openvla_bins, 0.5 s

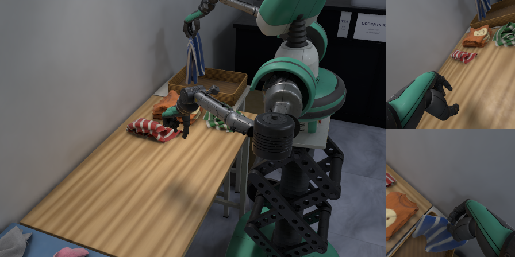R -4 -447 1888, 3 84 54, -97 -12 23, 0, tips 13 44 122, 19 60 125, 5 59 125, -13 55 122, -27 56 109. L -46 12 1351, 3 84 55, 62 41 -66, 22, tips 15 -21 124, 15 -72 126, 6 -44 74, -10 -40 66, -22 -39 60. Base. Camera 978, -3 -84 -55

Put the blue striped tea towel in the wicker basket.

115 109 177 128 149 141 0 128 128 128 128 128 128 128 128 128 128 128 128 128 128 128 128 128 128 128 128 128 58 128 128 128 128 128 128 128 128 128 128 128 128 128 128 128 128 128 128
